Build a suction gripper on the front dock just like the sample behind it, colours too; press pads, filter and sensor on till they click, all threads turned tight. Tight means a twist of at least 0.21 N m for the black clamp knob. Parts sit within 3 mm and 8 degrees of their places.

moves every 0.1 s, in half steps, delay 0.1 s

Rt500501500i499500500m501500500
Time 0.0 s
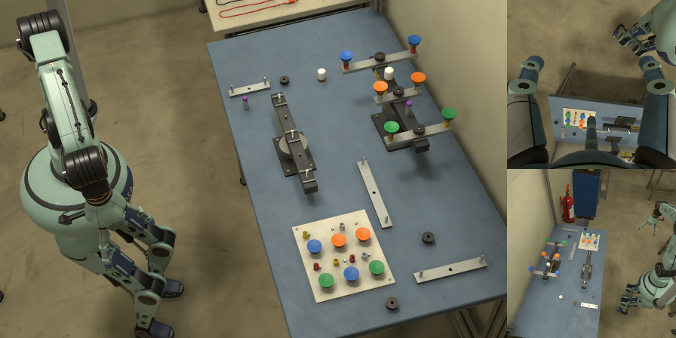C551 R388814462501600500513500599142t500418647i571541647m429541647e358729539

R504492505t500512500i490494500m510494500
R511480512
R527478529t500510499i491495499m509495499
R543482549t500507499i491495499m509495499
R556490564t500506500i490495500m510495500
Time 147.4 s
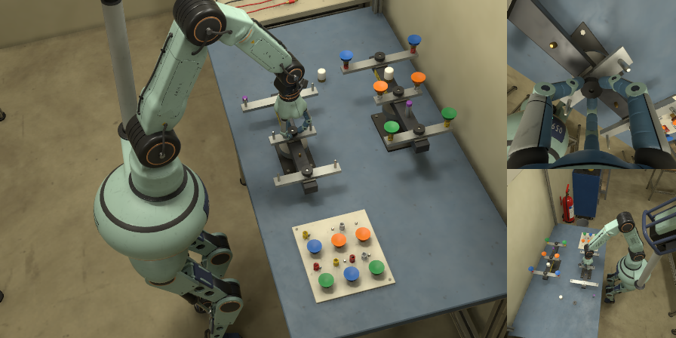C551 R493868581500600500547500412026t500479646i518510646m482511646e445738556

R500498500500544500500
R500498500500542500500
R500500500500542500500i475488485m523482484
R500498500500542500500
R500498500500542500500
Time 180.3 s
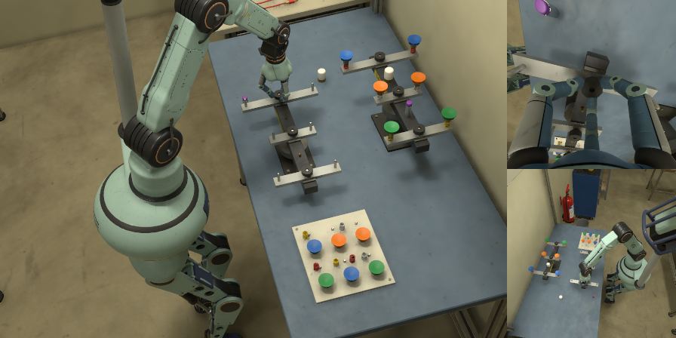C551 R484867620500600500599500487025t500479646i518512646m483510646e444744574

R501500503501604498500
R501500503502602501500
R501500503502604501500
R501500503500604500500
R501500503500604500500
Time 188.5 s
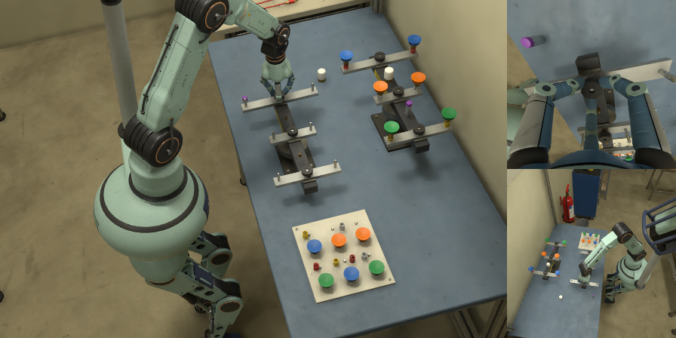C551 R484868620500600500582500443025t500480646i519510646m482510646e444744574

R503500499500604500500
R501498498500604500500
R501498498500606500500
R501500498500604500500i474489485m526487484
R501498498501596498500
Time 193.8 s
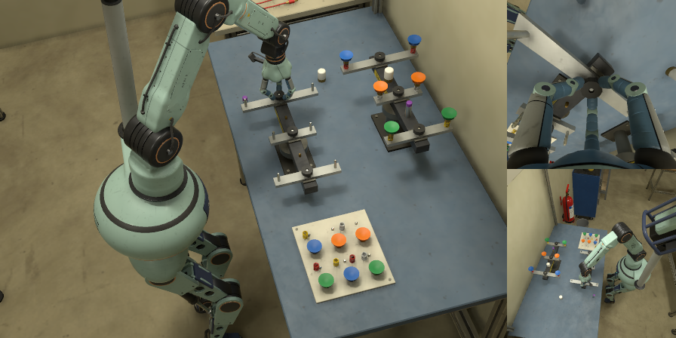C551 R484868620500600500594500534026t500479646i518509646m482512646e444744574

R500498500500596500500i474488484m525482483
R500500500500592500500
R498500499500574500500
R498498499501554498500
R498500499501544498500t500515493i480492490m518485489
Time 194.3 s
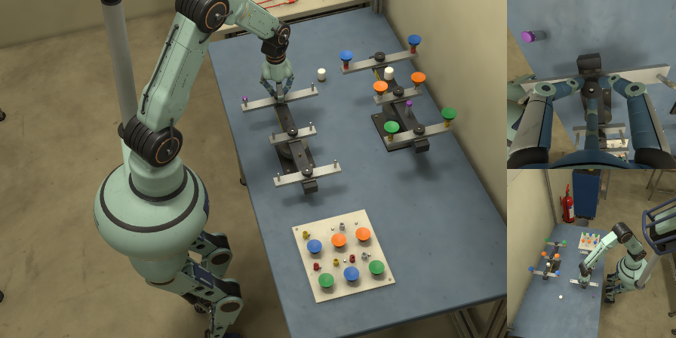C551 R484868620500600500588500453025t500480646i518509646m483512646e445744574

R498500499500542500500t500516492i478491488m520484487
R500498500500542500500t500518491i476490486m523482485
R500500500500542500500t500520490i473488484m525481483
R498500499500542500500t500518492i476490487m522483486
R498498499500542500500t500514493i481493490m518485489
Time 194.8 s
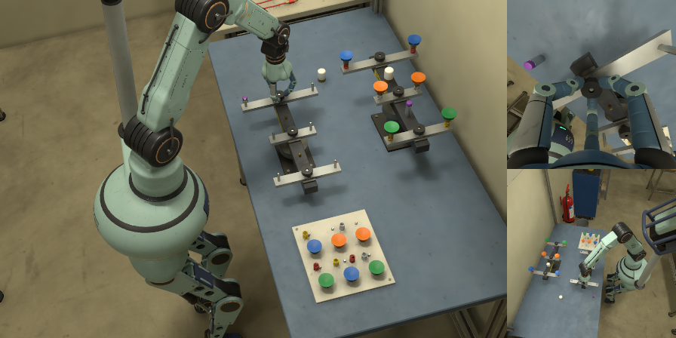C551 R484868620500600500562500422025t500479646i518509646m483512646e444744574

R498500499500542500500t500515493i479493489m519484488
R498500499500542500500t500518492i476491487m521482486
R500500500500542500500t501520490i474490485m523481484
R500500500500542500500t501521490i473490484m524480483
R498498499500542500500
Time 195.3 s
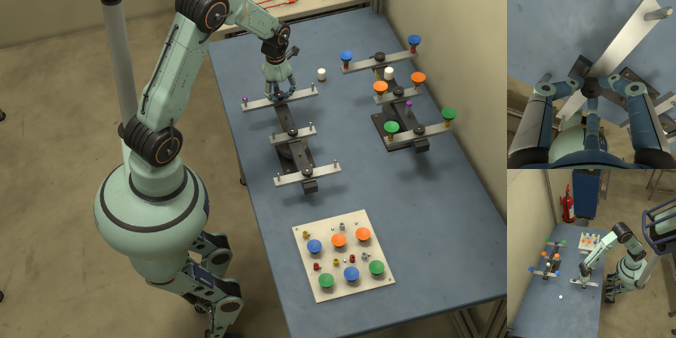C551 R484868620500600500527500404026t500479646i519509646m483512646e445744574

R500500500500540500500t501520490i472491484m523479483
R500500500500530500500
R500498500500520500500t501520490i471493484m522478483
R500500500500516500500
R500500500500496500500t501521490i470494484m521477483
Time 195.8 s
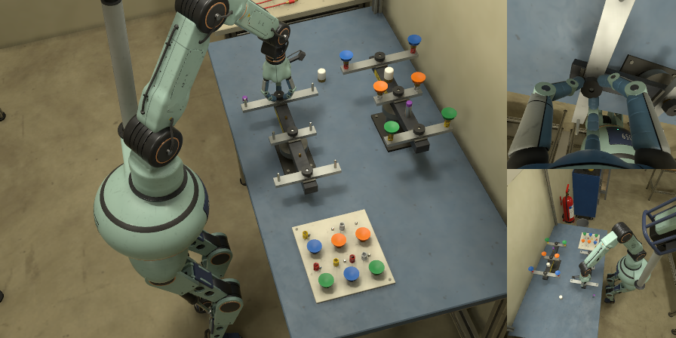C551 R484868620499600500497500400025t500479646i520507646m485513646e445744574

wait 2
Rt501521490i470494484m521476483
hold
Rt501514494i481493491m516486490
Rt500503498i495499498m504496498
Rt500499500i501501500m499501500
Rt500497500i502502500m497501500
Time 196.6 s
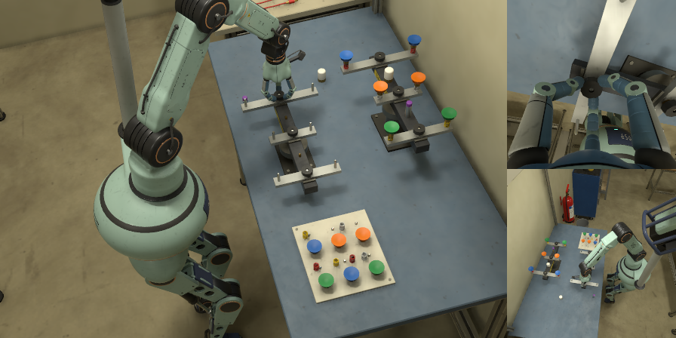C551 R484868620499600500499500400026t500479646i520508646m484513646e445744574

Rt500494500i505504500m494502500
Rt500493500i505506500m492501500
Rt500495500i503505500
Rt500498500m496500500
Rm499499500
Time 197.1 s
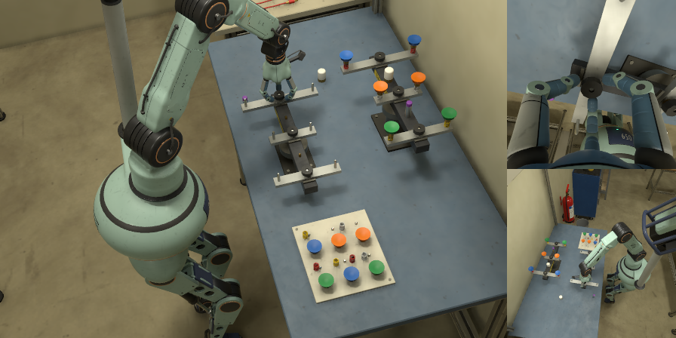C551 R484868620499600500499500400041t500471646i525513646m476515646e445744574

hold
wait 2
R500494500
R500478500
R491466504500494500500
R466464516500480500500
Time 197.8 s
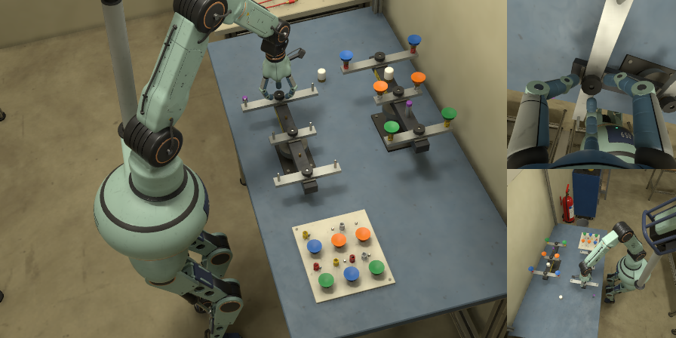C551 R484865620500600500500500400042t500471646i525514646m475515646e444743573

R442470532500470500500
R421486542500462500500
R409504546500458500500
R409522546500458500500
R420538539501460503500
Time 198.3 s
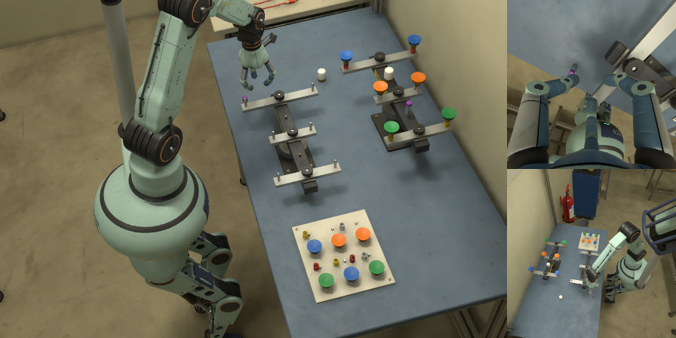C551 R465861630501600500531500405042t500471646i525514646m475515646e435740574

R447552528501466503500
R475554513502476501500
R491542504502486501500
R497522501
R500508500
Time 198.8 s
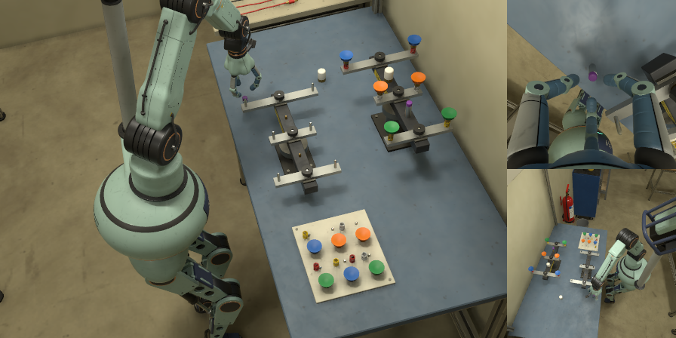C551 R455873635500600500553500415042t500471646i525514646m475515646e434744583

R500502500500500500500
hold
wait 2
R501506498
R501514498t500507498i492495497m508495497
R503518499500498500500t500503500i497499500m502498500
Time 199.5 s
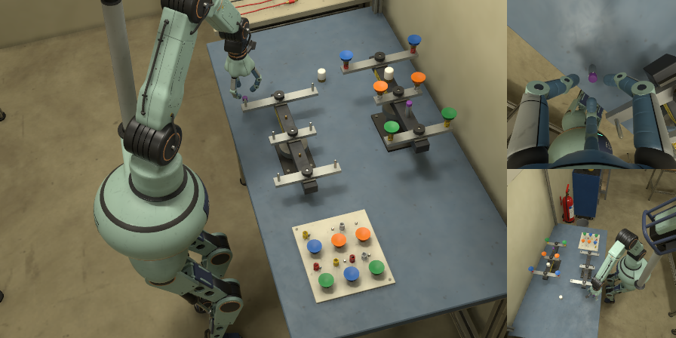C551 R455874634500600500553500415042t500471646i525514646m475514646e435745584

R503522499t500508498i490495497m509494497
R501524498t500498501i502501501m498501501
R500524500t500507498i491495497m509495497
R500524500t500497501i504502502m496503502
R500524500
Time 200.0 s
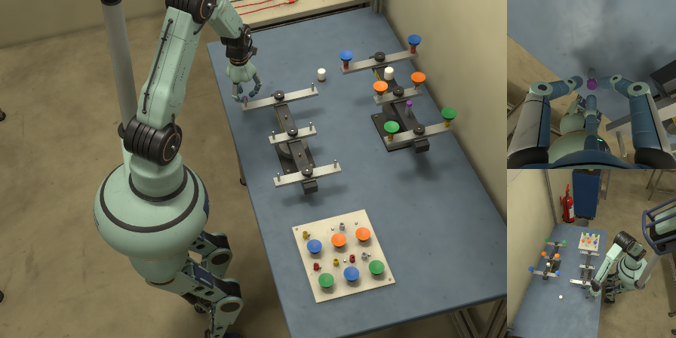C551 R455880634500600500553500415025t500478645i517510644m483510644e437748587

R500520500
R500514500t500498501
R500508500
R500506500
hold
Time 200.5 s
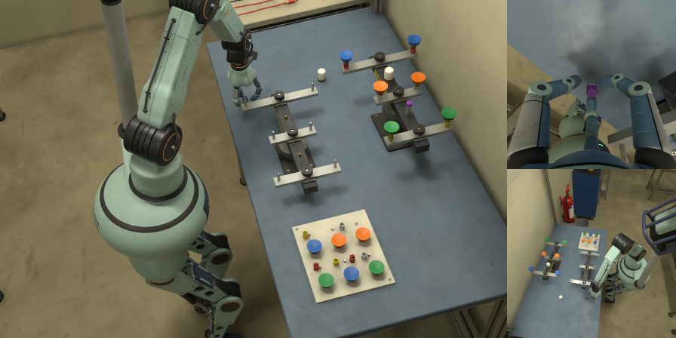C551 R455885634500600500553500415035t500474647i522513646m478513646e438750590

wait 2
Rt500505500i496498500m504498500
hold
Rt500505500i496498500m504498500
Rt500505500i496498500m504498500
Rt500505500i496498500m504498500
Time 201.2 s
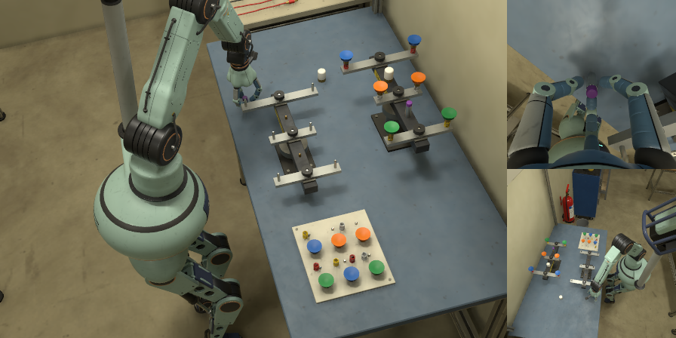C551 R455885634500600500553500415027t500479647i519511646m481511646e438751590

Rt500505500i496497500m504497500
Rt500505500i496497500m504497500
Rt500505500i496497500m504497500
Rt500505500i496498500m502499500
Rt500505497i494496496m507496496
